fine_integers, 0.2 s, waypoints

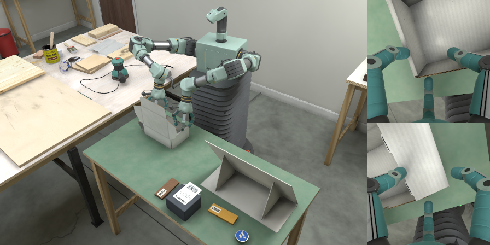R 502 -185 97, 24 -6 -97, -86 -48 -18, 80, tips 0 -49 147, 42 24 146, -41 23 146. L 528 19 74, 37 3 -93, 2 -100 -2, 68, tips 0 42 144, 36 -22 144, -36 -21 144. Base. Camera 1721 837 1236, -65 -44 -62, -53 85 -4
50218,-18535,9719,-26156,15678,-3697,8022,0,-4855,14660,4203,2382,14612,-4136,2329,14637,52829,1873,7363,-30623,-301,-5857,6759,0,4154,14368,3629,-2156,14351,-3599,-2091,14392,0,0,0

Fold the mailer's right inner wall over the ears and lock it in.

49427,-18019,9873,-24127,19213,-2323,8077,0,-4844,14664,4238,2395,14614,-4222,2449,14637,52533,1919,5552,-30962,-258,-5028,5280,0,4208,14408,2129,-1359,14352,-3630,-2113,14425,10,10,0
